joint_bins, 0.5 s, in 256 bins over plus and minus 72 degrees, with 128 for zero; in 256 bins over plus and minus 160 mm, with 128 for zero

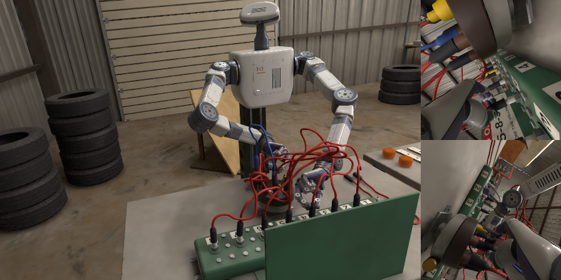R joints 71 30 -126 118 -29 -104 41, 507 -150 150, 76 -63 -17, 65 75 10, 11, tips 11 35 123, 23 60 126, 7 62 126, -10 43 56, -22 42 51. L joints 68 3 -105 47 62 19 -59, 733 -130 129, 93 -30 -24, 29 96 -8, 11, tips 15 -35 124, 21 -61 125, 6 -61 125, -10 -43 56, -22 -42 51. Torso joints 820. Base. Camera 1392 -561 674, -91 18 -37, 23 97 -9

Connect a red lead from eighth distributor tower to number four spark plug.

128 128 128 128 128 129 128 0 128 129 128 128 128 128 128 128 129 128 128 128 128 128 128 128 125 122 120 125 132 138 0 128 128 128 128 128 128 128 128 128 128 128 128 128 128 128 128 128 128 128
